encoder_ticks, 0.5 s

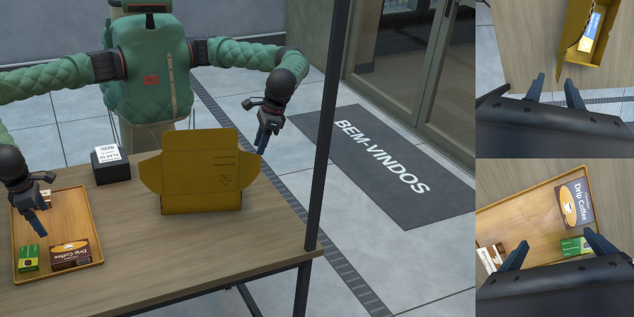R joints 110 59 -109 69 114 -87 -72, 885 -599 113, 3 25 -97, 99 -17 -1, 108. L joints 103 17 -85 55 109 -98 -67, 979 33 248, -7 -25 -96, -95 33 -2, 40. Torso joints 458. Base. Camera 2113 -613 1036, -75 38 -54, 44 90 2
3299,2716,807,2832,3345,1055,1233,108,3220,2244,1086,2678,3287,938,1283,40,458,0,0,2048

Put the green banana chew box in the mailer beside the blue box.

3241,2673,830,2677,3348,1049,1122,108,3220,2246,1087,2680,3288,938,1284,40,458,0,0,2048
